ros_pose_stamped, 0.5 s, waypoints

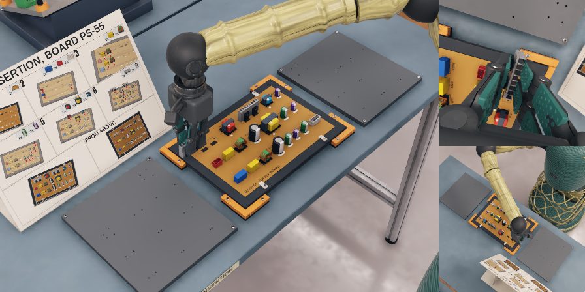R 729 147 86, 0 1 -100, 100 9 0, 15. Camera -69 724 1102, 53 -44 -72, -63 -77 0
pose: {position: {x: 0.7286, y: 0.1471, z: 0.0856}, orientation: {x: -0.674, y: -0.738, z: -0.004, w: 0.001}}
gripper: {position: 0.0153}

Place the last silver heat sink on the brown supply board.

pose: {position: {x: 0.7477, y: 0.0917, z: 0.0627}, orientation: {x: -0.674, y: -0.738, z: 0.001, w: 0.001}}
gripper: {position: 0.0000}
